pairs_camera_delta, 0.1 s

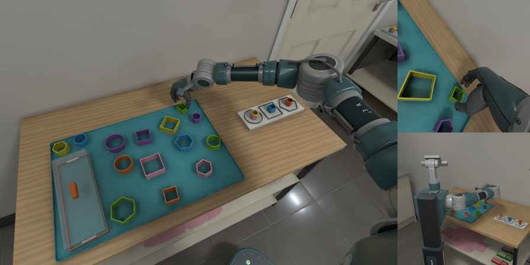R -70 -125 858, -3 59 81, -74 -55 38, 46, tips 15 16 125, 24 77 126, 7 77 126, -10 40 66, -21 39 59. Base. Camera 1493, 3 -60 -80

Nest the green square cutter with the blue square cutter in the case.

position x=-1 y=+13 z=+19 rotation rx=-0.1 ry=+0.2 rz=+0.3 grip=-1 thumb thumb_x=+0 thumb_y=+0 thumb_z=+0 middle middle_x=+0 middle_y=+0 middle_z=+0 ring ring_x=+0 ring_y=+0 ring_z=+0 little little_x=+0 little_y=+0 little_z=+0 | base forward=+0 left=+0 turn_left=+0.0
